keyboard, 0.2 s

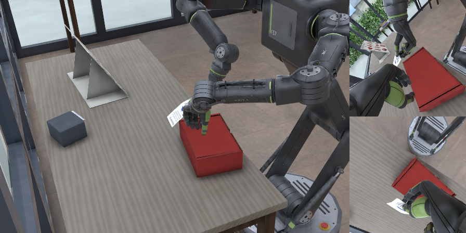R 15 791 1327, -86 46 -21, 44 89 12, 0, tips 15 41 124, 24 52 125, 6 52 125, -11 43 56, -22 42 51. L 39 802 1174, -1 100 0, 22 1 -98, 21, tips 16 -28 124, 21 -63 125, 4 -65 125, -12 -67 122, -28 -69 110. Base. Camera 975, -4 54 84, 100 7 0

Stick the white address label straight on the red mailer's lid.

R> d38 f9 s19 e1 L> z2 thumb -1 4 1 index 0 -4 1 middle 0 -2 0
